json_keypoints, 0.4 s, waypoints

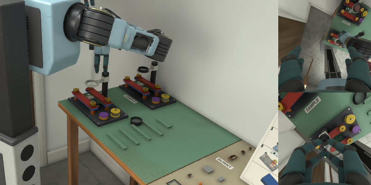R 395 -29 163, 0 -1 -100, -85 -52 0, 13, tips 18 -15 131, 19 14 131, -19 6 130, -19 -3 130. L 397 108 438, 0 0 -100, 0 -100 0, 112, tips 19 66 131, 19 -66 131, -19 -66 131, -19 66 131. Base. Camera -737 -825 759, 79 42 -45, 50 -86 8
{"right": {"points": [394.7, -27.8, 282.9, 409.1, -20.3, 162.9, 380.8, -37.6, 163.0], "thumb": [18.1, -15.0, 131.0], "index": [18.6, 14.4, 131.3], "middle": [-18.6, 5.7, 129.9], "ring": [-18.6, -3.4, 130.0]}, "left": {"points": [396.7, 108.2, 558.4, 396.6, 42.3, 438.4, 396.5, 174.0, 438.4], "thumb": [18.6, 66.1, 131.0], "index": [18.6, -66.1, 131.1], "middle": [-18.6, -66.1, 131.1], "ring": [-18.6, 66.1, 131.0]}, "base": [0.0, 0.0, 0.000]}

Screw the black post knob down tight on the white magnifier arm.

{"right": {"points": [407.4, -26.1, 278.9, 417.4, -27.3, 158.9, 397.3, -25.3, 158.9], "thumb": [18.9, 16.7, 112.1], "index": [18.6, -30.7, 96.2], "middle": [-18.6, -32.3, 96.6], "ring": [-18.6, 35.4, 95.0]}, "left": {"points": [397.2, 107.1, 558.4, 397.2, 41.2, 438.4, 397.1, 172.9, 438.3]}, "base": [-0.3, -0.3, 0.000]}
